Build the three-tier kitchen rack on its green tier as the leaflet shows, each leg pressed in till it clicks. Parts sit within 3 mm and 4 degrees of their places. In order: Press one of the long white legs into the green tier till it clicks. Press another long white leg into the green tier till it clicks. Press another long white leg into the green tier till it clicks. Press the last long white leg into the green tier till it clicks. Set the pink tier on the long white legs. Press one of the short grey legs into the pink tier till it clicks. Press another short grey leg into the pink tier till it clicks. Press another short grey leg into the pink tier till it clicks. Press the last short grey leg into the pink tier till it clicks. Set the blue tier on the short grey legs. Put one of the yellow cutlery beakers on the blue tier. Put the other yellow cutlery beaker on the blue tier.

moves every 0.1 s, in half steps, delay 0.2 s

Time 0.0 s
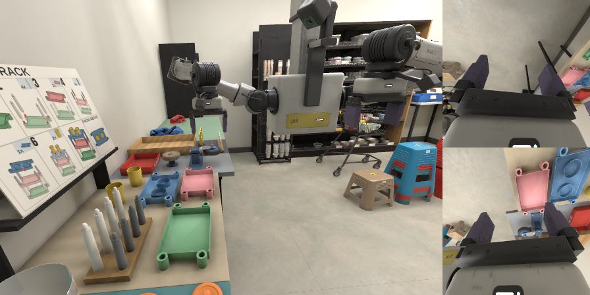C519 R488543416500600500400500496094e457491491 L595532374500600500400500496094e668500407

hold
R500496500 L500496500
R500484500e500484500 L500484500e500484500
R500468500e500466500 L500466500e500466500
R500452500e500454500 L500452500e500454500
R500444500e501452502 L500446500e498452501
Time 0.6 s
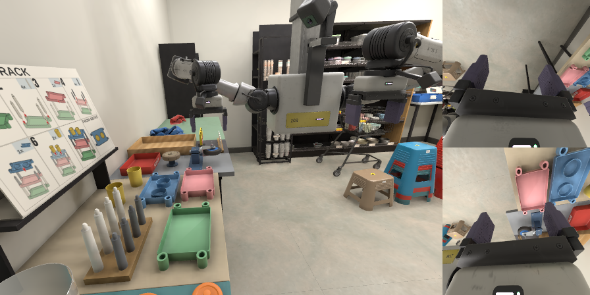C519 R488540416500600500400500496094e457490491 L595529375500600500400500496094e668499407

R500448500e501454502 L500450500e498452501
R500454500e500456500 L500454500e498454501
R500460500e500458500 L500460500e500458500
R500458500e500458500 L500458500e500458500
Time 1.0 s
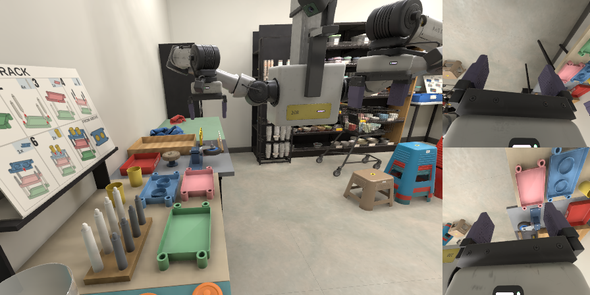C519 R488529416500600500400500496094e457478491 L595518374500600500400500496094e668486407

R500458500e500458500 L500458500e500460500
R500460500e500458500 L500460500e500460500
R499466498e499460498 L500466500e502462499
R500478500e498470497 L500478500e503470498
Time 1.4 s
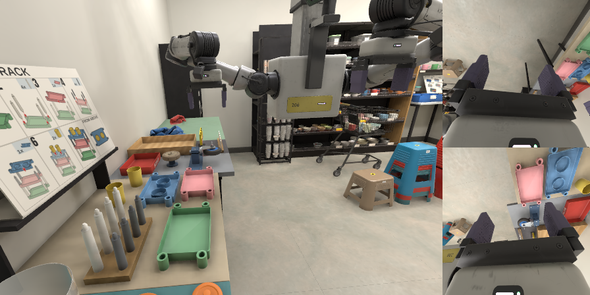C519 R488520416500600500400500496094e457469491 L595509374500600500400500496094e668478407

hold
hold
hold
hold
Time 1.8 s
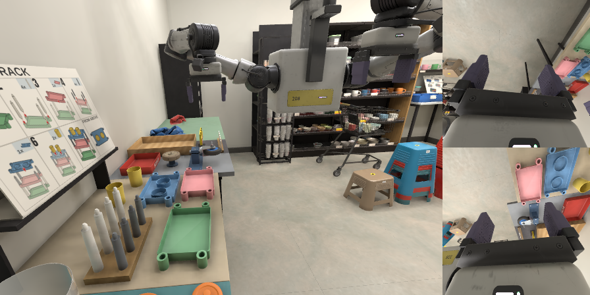C519 R488517416500600500400500496094e456466491 L595507374500600500400500496094e668474407

hold
B500499498
L500500500 B500495492
B500489481
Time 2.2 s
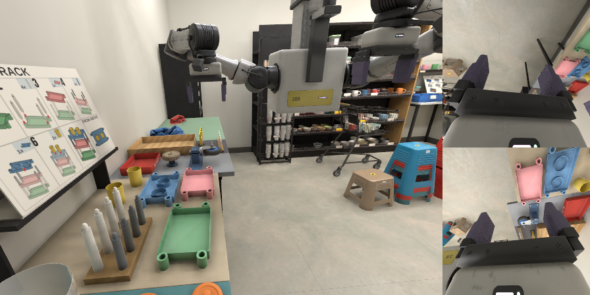C519 R488517416500600500400500496094e456466491 L595506374500600500400500496094e668474407

B500483470
B501477460
B502471451
B503465441
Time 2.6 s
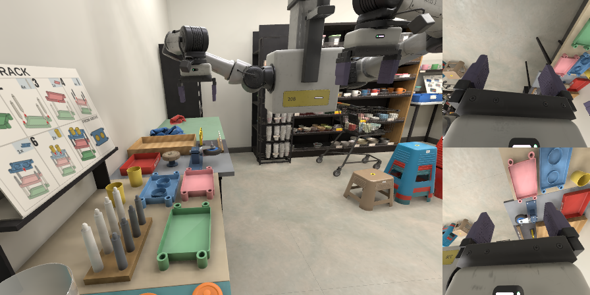C519 R478517423500600500400500502094e452466498 L582506375500600500400500503094e660474404

B505460433
B508457427
B511454423
B513452419
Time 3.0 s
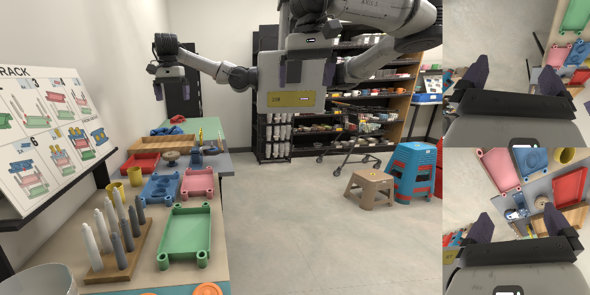C519 R447517447500600500403500522094e436466528 L539506379500600500403500523094e618474392

B517450416
B520451416
B523453417
B525456418
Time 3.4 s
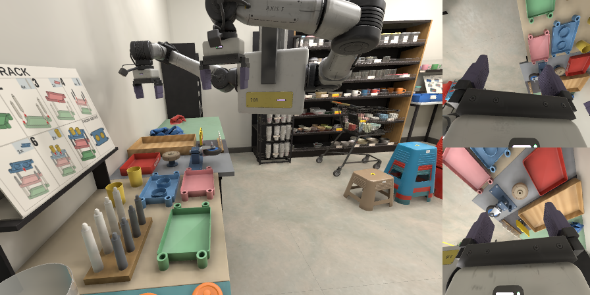C519 R420517475500600500409500542094e427466552 L496506390500600500409500542094e582474386

R500500500 B526460422
B526465427
B525469433
B523474441
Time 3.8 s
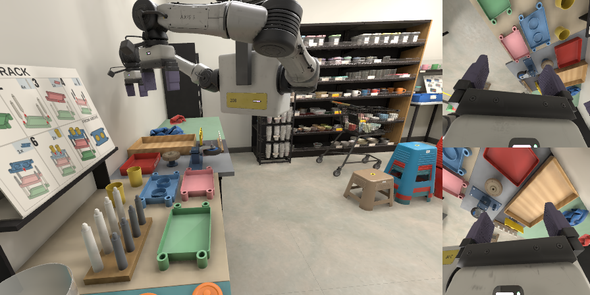C519 R395517510500600500423500564094e421466587 L446506408500600500423500564094e523474383

B521479449
B518484458
B514488469
B509493480
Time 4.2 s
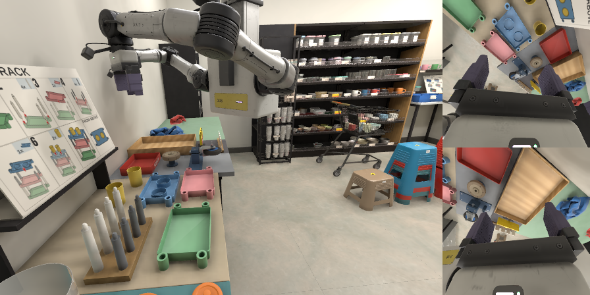C519 R386517529500600500433500574094e422466601 L423506421500600500433500574094e498474386

B504497490
hold
hold
hold
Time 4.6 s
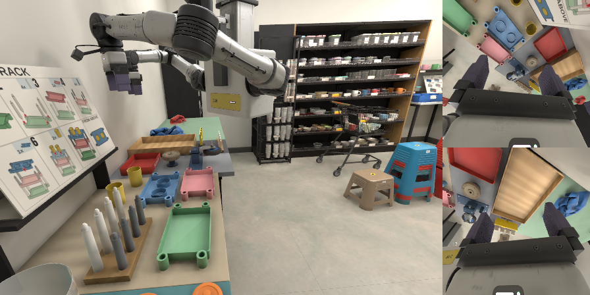C519 R383517536500600500436500577094e424466607 L415506426500600500437500577094e485474388

hold
hold
hold
Re490526507
Re479558513
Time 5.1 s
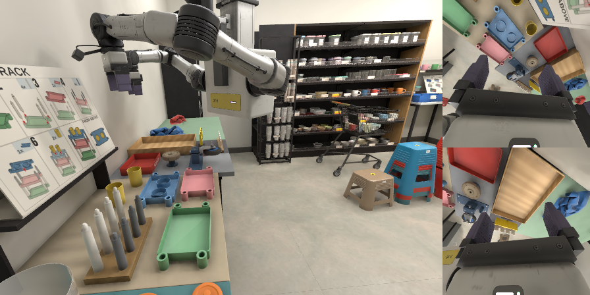C519 R384517536500600500436500577094e424466607 L415506426500600500436500577094e486474387

Re472578513
Re471582508
Re472584506
Re470582497
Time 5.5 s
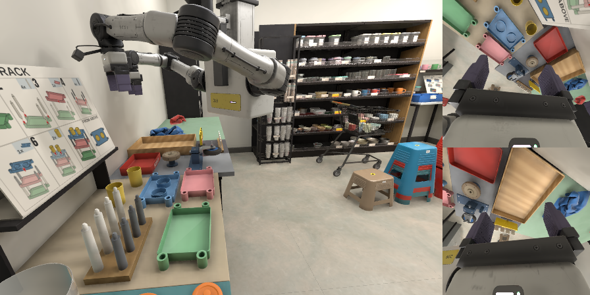C519 R383517536500600500436500577094e419479609 L415506426500600500436500577094e485474387

Re472578493
Re477562489
Re484546495
hold
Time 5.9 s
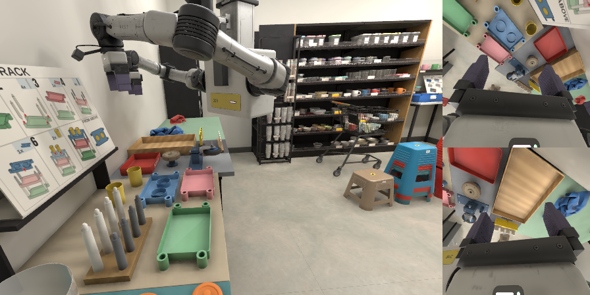C519 R383517536500600500436500577094e415492609 L415506426500600500436500577094e485474387

Re493514498
hold
hold
Re497504500
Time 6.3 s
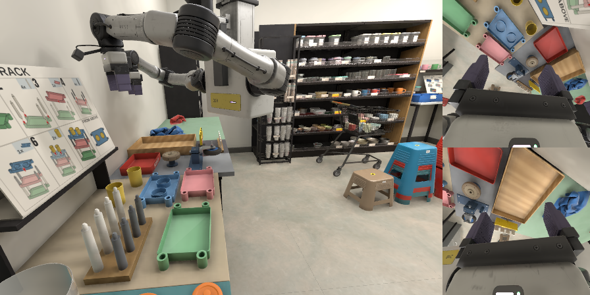C519 R383517536500600500436500577094e412499607 L415506426500600500436500577094e485474387

hold
hold
hold
hold
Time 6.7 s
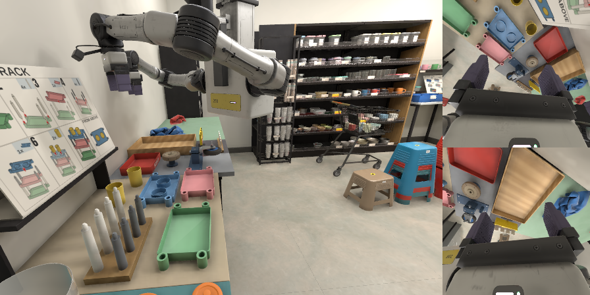C519 R383517536500600500436500577094e412499607 L415506426500600500436500577094e485474388

hold
hold
hold
Re499504498
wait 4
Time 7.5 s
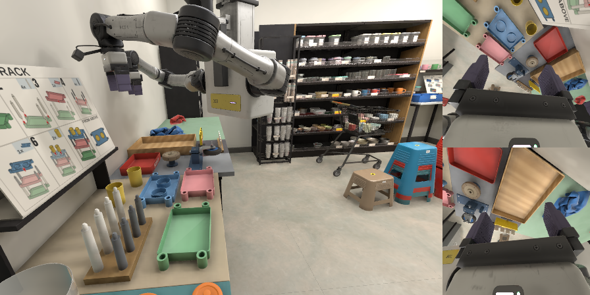C519 R383517536500600500436500577094e412500607 L415506426500600500436500577094e486474388

hold
R505512486500502500460e492506493 L502514489500496500460
R509526469500504500460 L503530473500492500460
R520544443500508500460e474500474 L507552448500488500460e509512486
R531556423500512500500e471482467 L508570432500484500500e526542461
R548566406500518500460 L510578426501480502460e529556454
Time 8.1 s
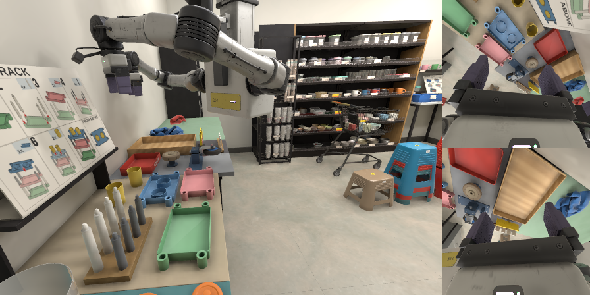C519 R385521532500600500438500578093e408505603 L415510423500600500434500575094e488476384

R566584380500522500460 L512584425500480500461e533554456
R583592363500526500460 L511582420500480500500
R595590356501526502500 L509584421500480500500
R599576371501524502500 L509582424500480500500
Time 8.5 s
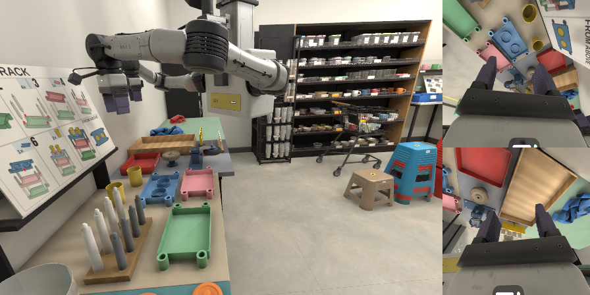C519 R388526524500600500441501581061e405504600 L417524410500600500425500567063e492484378

R587554402500516500500e443500398 L509582424498480501500
R576540424499514498500 L509586424498480501500
R580538427499514498500 L510586429500480500500
R584536426499514498500 L510586426500480500500e519542486
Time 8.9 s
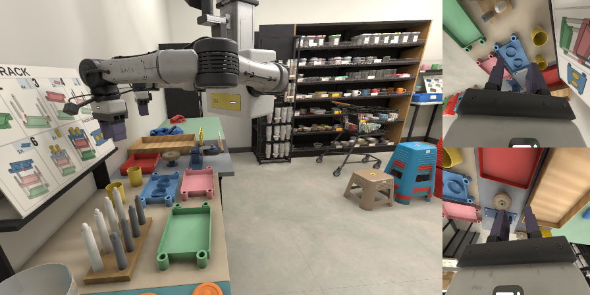C519 R407542497499600500455499589030e389504574 L419544391500600500416500553042e499496370

R587532429499514498500e473508381 L509582434500480500500e512536489
R590532434499514498500e481508373 L506568454500484500500
R591532438500514500500e489516369 L503548473498490501500
R595534440500514500500e498524365 L502524489498496501500
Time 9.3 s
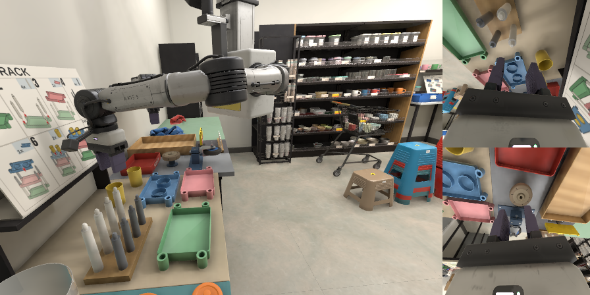C519 R423548484500600500463500593030e384506556 L421560378501600500409500542042e501503369

R597534444499514498500
R595540448499514498500 L500500500
R593546454499514498500
R591558458500514500500
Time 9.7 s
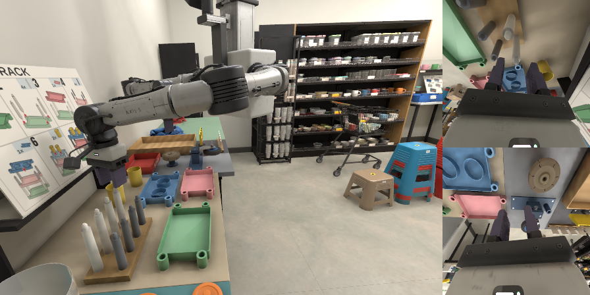C519 R442555471499600500472499596030e383510528 L421566375500600500408500538042e501506368

R586568465500514500500
R573582471499514498500e546582431
R560592481499512498500e545592460
R542602489500512500500e539588482
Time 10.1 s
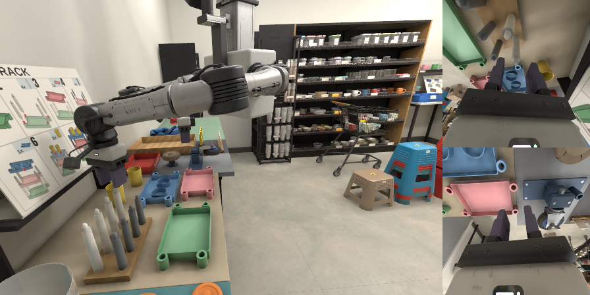C519 R463569462499600501483499599030e393526501 L421566375500600500408500538042e501506368

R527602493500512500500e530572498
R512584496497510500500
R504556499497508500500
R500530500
